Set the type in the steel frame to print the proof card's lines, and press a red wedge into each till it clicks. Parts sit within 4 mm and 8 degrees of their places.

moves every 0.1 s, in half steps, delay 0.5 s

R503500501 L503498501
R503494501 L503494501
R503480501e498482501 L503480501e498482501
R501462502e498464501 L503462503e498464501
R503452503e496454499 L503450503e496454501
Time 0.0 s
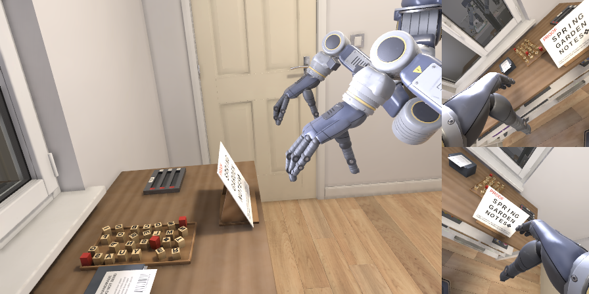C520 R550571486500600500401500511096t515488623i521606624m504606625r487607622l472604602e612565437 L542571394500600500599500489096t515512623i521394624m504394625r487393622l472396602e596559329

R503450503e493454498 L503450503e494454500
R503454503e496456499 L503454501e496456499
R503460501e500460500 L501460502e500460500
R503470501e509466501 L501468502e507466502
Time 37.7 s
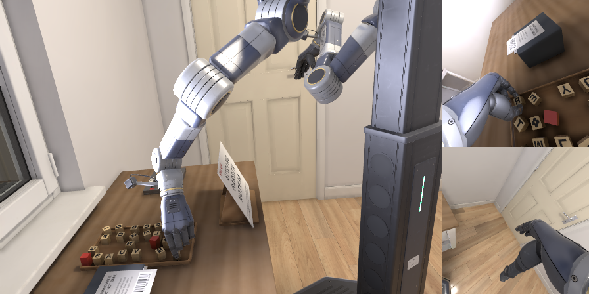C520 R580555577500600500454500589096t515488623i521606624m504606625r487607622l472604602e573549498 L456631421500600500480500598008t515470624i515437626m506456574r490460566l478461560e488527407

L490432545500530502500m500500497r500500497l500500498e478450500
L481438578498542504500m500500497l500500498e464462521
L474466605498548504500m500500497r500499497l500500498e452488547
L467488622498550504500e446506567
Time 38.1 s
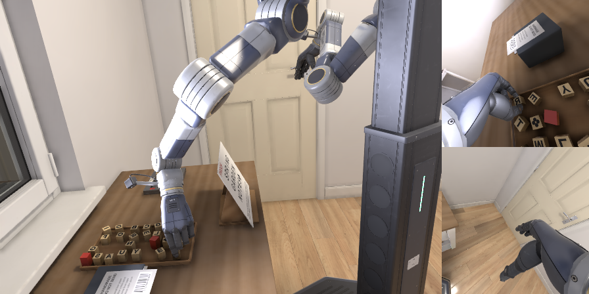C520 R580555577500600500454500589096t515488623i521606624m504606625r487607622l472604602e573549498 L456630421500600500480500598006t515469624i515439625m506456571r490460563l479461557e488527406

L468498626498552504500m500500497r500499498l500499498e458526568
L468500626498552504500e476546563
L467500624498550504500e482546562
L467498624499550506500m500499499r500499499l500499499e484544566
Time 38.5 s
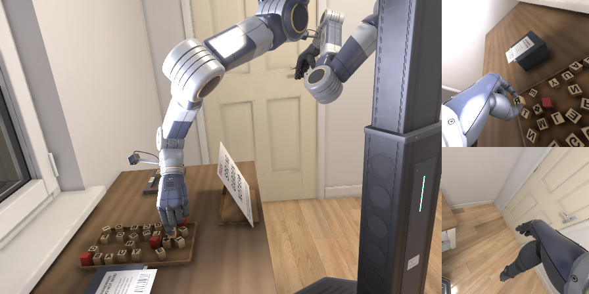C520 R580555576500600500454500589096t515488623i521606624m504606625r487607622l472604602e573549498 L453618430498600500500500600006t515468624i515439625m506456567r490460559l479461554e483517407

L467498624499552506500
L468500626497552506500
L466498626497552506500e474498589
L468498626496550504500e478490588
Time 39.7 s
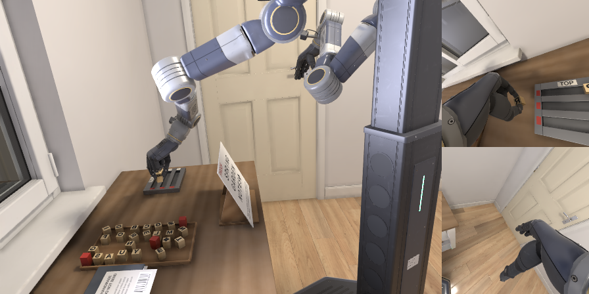C520 R580555577500600500454500589096t515488623i521606624m504606625r487607622l472604602e573549498 L429617516488599500593511534006t515468624i515439625m507455563r490458556l478459551e466527461

L498514504
L500502498
L502498498500500502500
hold
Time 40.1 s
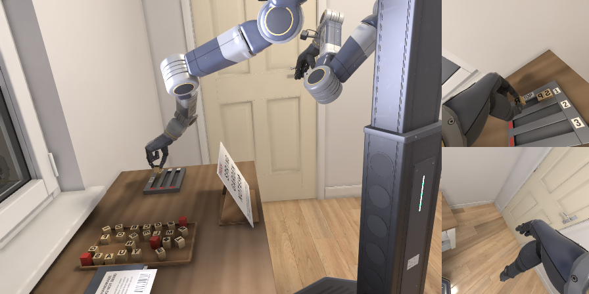C520 R580555577500600500454500589096t515488623i521606624m504606625r487607622l472604602e573549498 L423620539485599499599515502006t515468624i515439625m507455563r490458556l478459551e470529476

hold
hold
L502498498
L502502500
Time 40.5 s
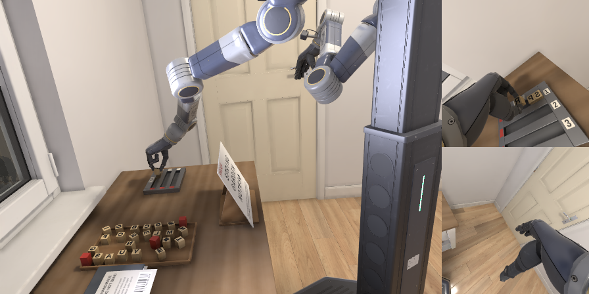C520 R580555576500600500454500589096t515488623i521606624m504606625r487607622l472604602e573549498 L422623540485599500599515498006t515468624i515439625m507455563r490458556l478459551e471530477

L500506500
L502508502
L502508502502498500500
L502510502
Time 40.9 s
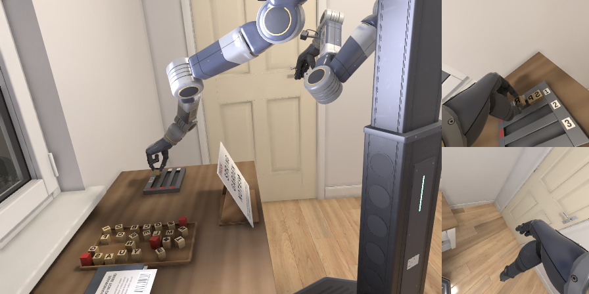C520 R580555577500600500454500589096t515488623i521606624m504606625r487607622l472604602e573549498 L422623540484599500599516497006t515468624i515439625m507455563r490458556l478459551e471530477

L502508502
L502506500
L504504500
L506502499
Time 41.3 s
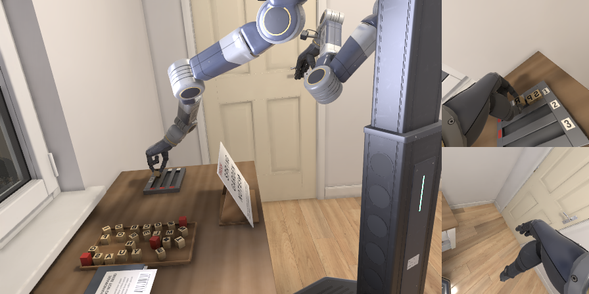C520 R580555577500600500454500589096t515488623i521606624m504606625r487607622l472604602e573549498 L422625541484599500599516498006t515468624i515439625m507455563r490458556l478459551e471531478

L506502499500500498500
L502502498499500490500
L496504498500500482500
L494506501500500480500
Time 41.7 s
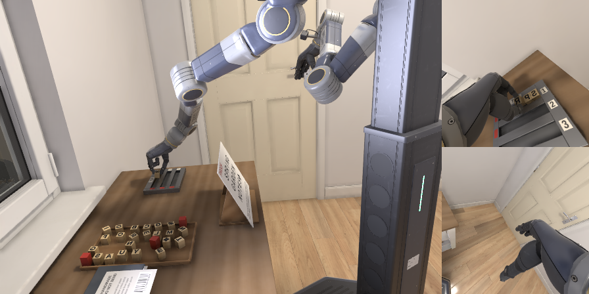C520 R580555577500600500454500589096t515488623i521606624m504606625r487607622l472604602e573549498 L421627541485599501599515499006t515468624i515439625m507455563r490458556l478459551e473533479

L496506502500502482500
L499504506
L501502506500500498500
hold
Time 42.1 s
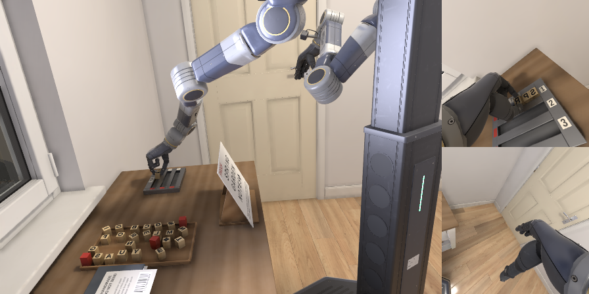C520 R580555577500600500454500589096t515488623i521606624m504606625r487607622l472604602e573549498 L422628541490599500599510498006t515468624i515438625m507455563r490458556l478459551e473534479

hold
L502498502500500500500t503487496i502513496r500499500
Lt501494498i501507498
Lt500501500i500499500r500501500
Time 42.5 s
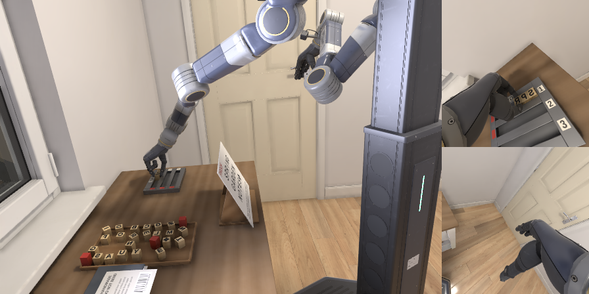C520 R580555577500600500454500589096t515488623i521606624m504606625r487607622l472604602e573549498 L421630542500600500600500498006t515468624i515438625m507455563r490458556l478459551e474534481

Lt500501500i500498500r500501500
Lt500502500i500497500
hold
hold
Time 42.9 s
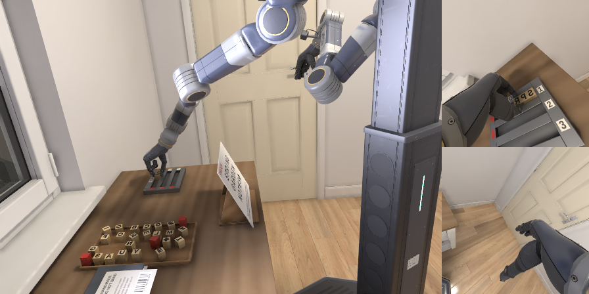C520 R580555576500600500454500589096t515488623i521606624m504606625r487607622l472604602e573549498 L421630542500600500600500498006t515468624i515438625m507455563r490458556l478459551e474535482

L502484496
L501466494500498500500e483476490
L495452472500492500500t501501500i500499500m500501504r500500503l500500502
L488450441500484500500t501502500i500498500m500501506r500501504l500501503
L479462410500478500500m500501504l501502506
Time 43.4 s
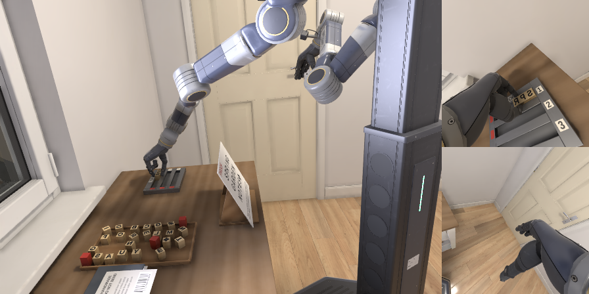C520 R580555577500600500454500589096t515488623i521606624m504606625r487607622l472604602e573549498 L421630543500600500600500498010t514471624i515436625m507455563r490458556l478459551e474535482

L476480392500476500500t500501501m500502505r500501506l500501504e479484424
L473494382500476500500t500501501m500502504l500500502e487488425
L473498382500476500500r500500504l500500502e495494426
L473498382498476500500m500500502e501496428
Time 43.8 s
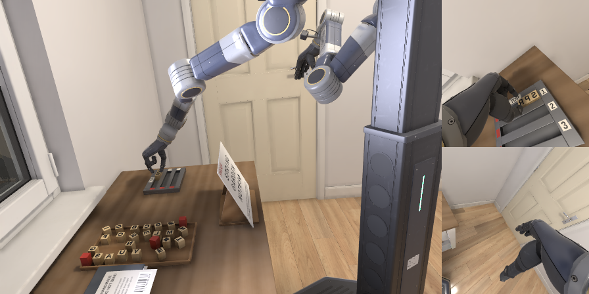C520 R580555577500600500454500589096t515488623i521606624m504606625r487607622l472604602e573549498 L420625540500600500600500500011t515471624i515435625m507455564r490458557l478459551e471530478

L473498382498478498500r500500501e504496431
L473498382500478500500m500499502l501500501e506494435
L473496382500476500500l501500501e509496441
L473498382500476500500e511496445
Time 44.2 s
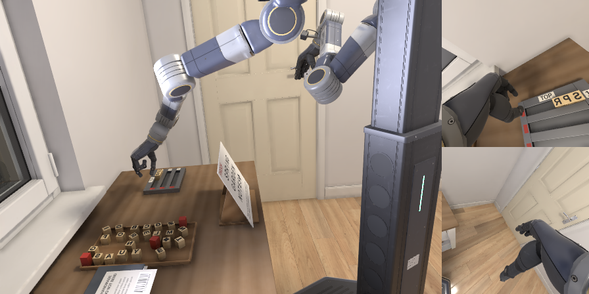C520 R580555576500600500454500589096t515488623i521606624m504606625r487607622l472604602e573549498 L415620518500600500598500518013t515473624i515433625m507458570r490460564l478460557e466526460

L473498382500476500500m500499501e513496449
L473504388500476500500e514502460
L476512396500478500500e514510473
L485522421500484500500
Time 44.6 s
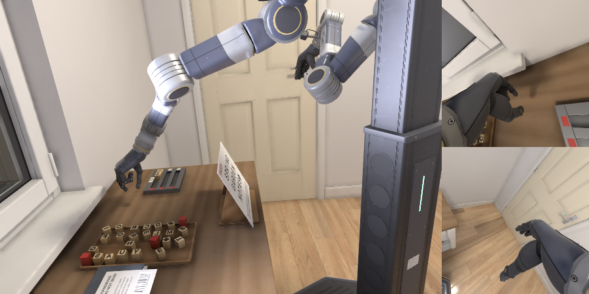C520 R580555577500600500454500589096t515488623i521606624m504606625r487607622l472604602e573549498 L407620489500600500593500537013t515474625i515433625m507458573r490460565l479461558e467525441

L492532457498488500500
L498526482
hold
L502498498
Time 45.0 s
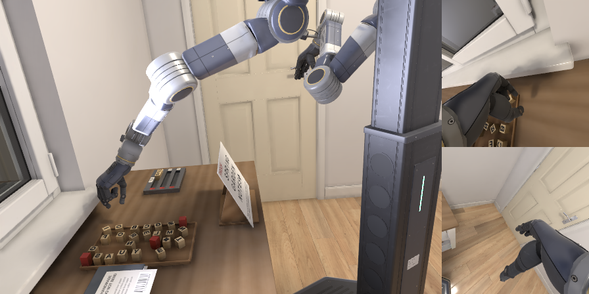C520 R580555576500600500454500589096t515488623i521606624m504606625r487607622l472604602e573549498 L401621464500600500585500553014t515474625i515433625m507457574r490460566l479461559e470525431

hold
hold
L502500498
L499502494
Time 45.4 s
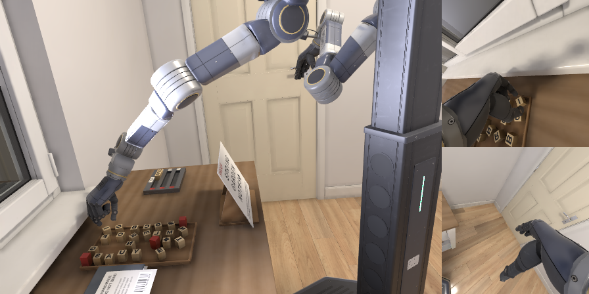C520 R580555577500600500454500589096t515488623i521606624m504606625r487607622l472604602e573549498 L399626456501600500581500559014t515474625i515433625m507457574r490460566l479461559e471529432

L499502492
L499502490
L499504492
L502508496
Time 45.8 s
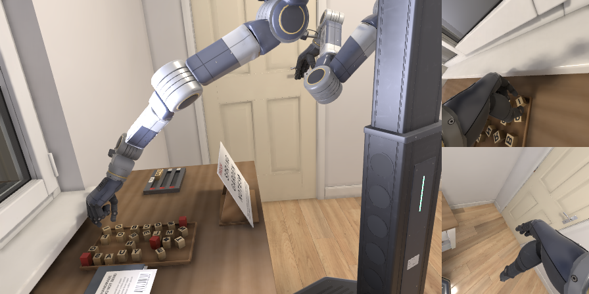C520 R580555576500600500454500589096t515488623i521606624m504606625r487607622l472604602e573549498 L399626456500600500581500559014t515474625i515433625m507457574r490460566l479461559e471529432

L502508500
L502508500
L502508500
L504508500
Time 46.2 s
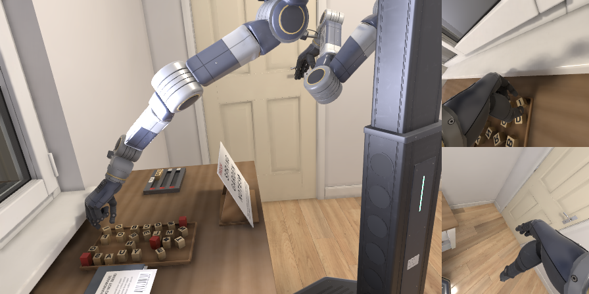C520 R580555577500600500454500589096t515488623i521606624m504606625r487607622l472604602e573549498 L398627454500600500581500559014t515474625i515433625m507457574r490460566l479461559e472530433

L504508500
hold
hold
hold
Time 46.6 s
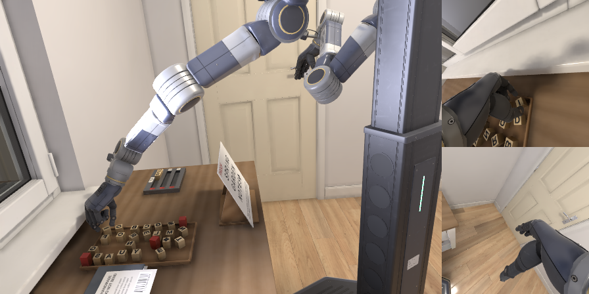C520 R580555577500600500454500589096t515488623i521606624m504606625r487607622l472604602e573549498 L398630454500600500581500559014t515474625i515433625m507457574r490460566l479461559e472531434

hold
hold
L502496500
hold
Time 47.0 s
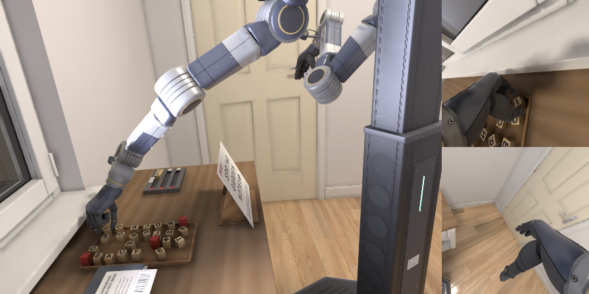C520 R580555577500600500454500589096t515488623i521606624m504606625r487607622l472604602e573549498 L398632454500600500581500559014t515474625i515433625m507457574r490460566l479461559e472532435

hold
Lt500496500
L502498500t500494500i500503501
Lt500494500
Lt500495500i500505500
Lt500498499
Lt501492497i501509497m500500499r500500499
Lt501486495i502514495m500500497r500500497l500500497
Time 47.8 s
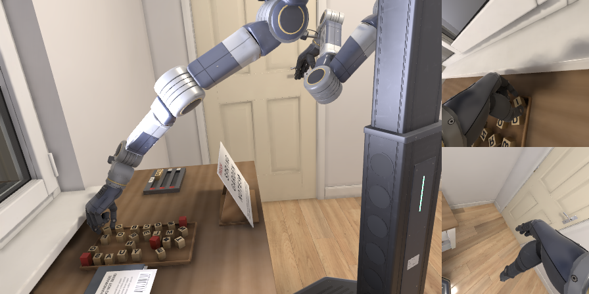C520 R580555577500600500454500589096t515488623i521606624m504606625r487607622l472604602e573549498 L398631454500600500581500559012t515472625i515433625m507457574r490460566l479461559e472532435

Lt501484495i502515495
L502496500m500500497r500500497
L504480500m500500497r500500497l501499498
L504460502500502502500m500500497l501499498e494472478
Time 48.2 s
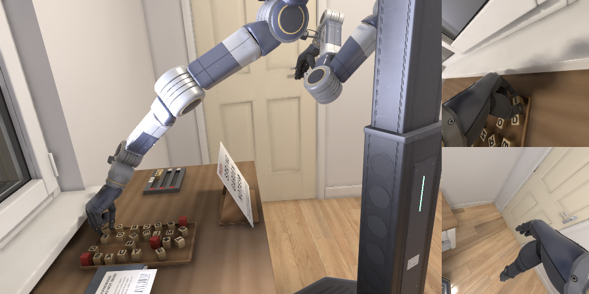C520 R580555577500600500454500589096t515488623i521606624m504606625r487607622l472604602e573549498 L398631454500600500581500559007t515468625i515436626m507457574r490460566l479461559e472532435

L508442517500508502500m500500497r499500497l500499498e491458473
L516432543500516504500e492454475
L525444574500522504500m500500497r500499497l500500498e491468493
L531470600500524504500e488486519
